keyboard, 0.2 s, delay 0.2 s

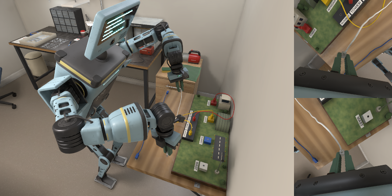R 77 659 466, 14 99 -2, 75 -12 -65, 12. L 189 650 894, 22 98 -4, -96 21 -17, 12. Base. Camera 792, -1 62 78, 100 2 0

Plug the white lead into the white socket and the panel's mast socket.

R> d22 r2 s11 i8 e3 l6 x12 L> r3 s32 k9 q5 l1 x12
